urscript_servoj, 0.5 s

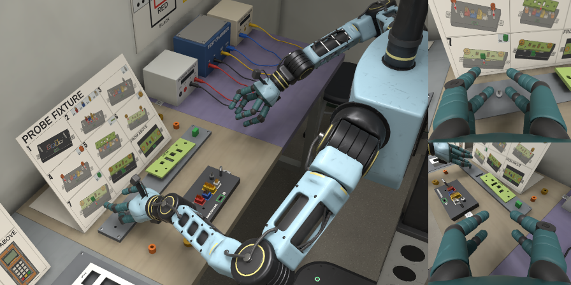R joints 49 65 -78 126 38 -27 117, 456 -84 113, 52 63 -57, 77 -64 0, 33, tips 19 -25 131, 19 24 131, -19 29 129, -19 -30 129. L joints 15 62 -42 100 6 -21 149, 583 321 55, 86 -15 -48, -17 -99 1, 42, tips 19 18 131, 19 -40 137, -19 -18 131, -19 18 131. Torso joints 710. Base. Camera -65 999 1080, 36 -65 -67, -87 -49 0
servoj([0.8511, 1.1394, -1.3694, 2.2064, 0.6657, -0.4626, 2.0495]) # right
rq_move(180) # right
set_thumb([0.019, -0.025, 0.131]) # right
set_index([0.019, 0.024, 0.131]) # right
set_middle([-0.019, 0.029, 0.129]) # right
set_ring([-0.019, -0.030, 0.129]) # right
servoj([0.2658, 1.0845, -0.7286, 1.7429, 0.1078, -0.3665, 2.6087]) # left
rq_move(159) # left
set_thumb([0.019, 0.018, 0.131]) # left
set_index([0.019, -0.040, 0.137]) # left
set_middle([-0.019, -0.018, 0.131]) # left
set_ring([-0.019, 0.018, 0.131]) # left
set_torso([0.710])
set_base([0.000, 0.000, 0.0000])

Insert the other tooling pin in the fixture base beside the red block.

rq_move(181) # right
set_middle([-0.019, 0.030, 0.129]) # right
set_ring([-0.019, -0.031, 0.128]) # right
servoj([0.2433, 1.0450, -0.7159, 1.7004, 0.0716, -0.3434, 2.6065]) # left
rq_move(183) # left
set_thumb([0.019, 0.019, 0.131]) # left
set_index([0.019, -0.030, 0.137]) # left
